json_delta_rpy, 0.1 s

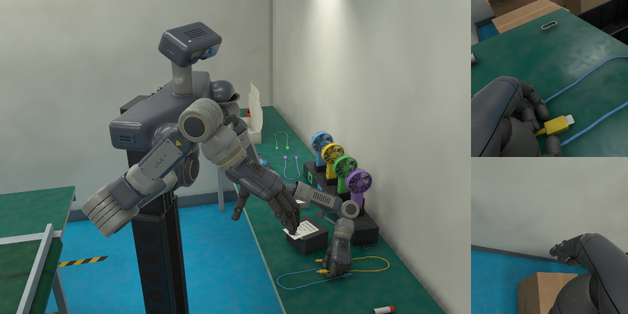R 385 -479 559, 0 0 -100, 100 0 0, 96, tips 15 -12 123, 21 106 124, 4 106 125, -13 107 122, -28 104 102. L 482 62 -2, -39 -12 -91, -31 95 0, 12, tips 18 -27 106, 18 -66 108, 6 -44 75, -10 -40 67, -21 -39 60. Base. Camera 549 -1207 1051, -26 87 -43, 96 27 -4

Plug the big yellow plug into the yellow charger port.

{"left": {"position": {"x": 0.3, "y": -0.1, "z": -0.9}}}
